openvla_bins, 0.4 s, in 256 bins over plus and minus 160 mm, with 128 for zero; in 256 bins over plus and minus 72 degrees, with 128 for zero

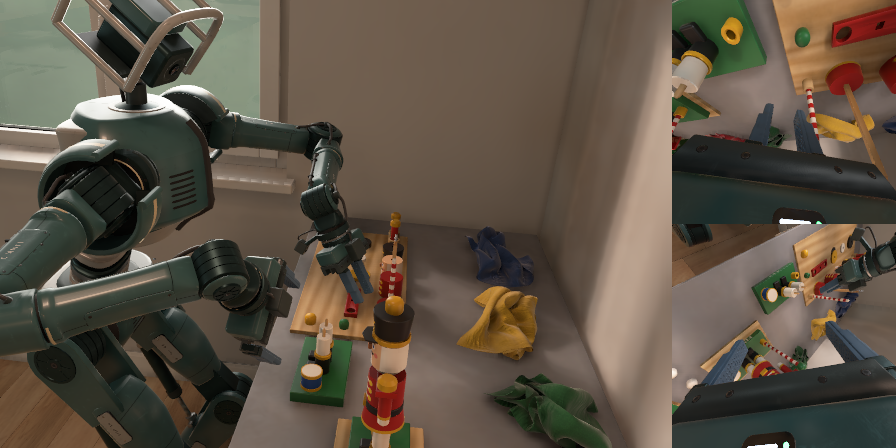R -82 146 933, 29 43 85, 21 -90 38, 110. L 54 141 1262, 42 89 20, 54 -42 73, 30. Base. Camera 1501, 5 -91 -41

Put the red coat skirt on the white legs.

128 128 128 128 128 128 255 134 125 182 119 109 110 69 128 128 128
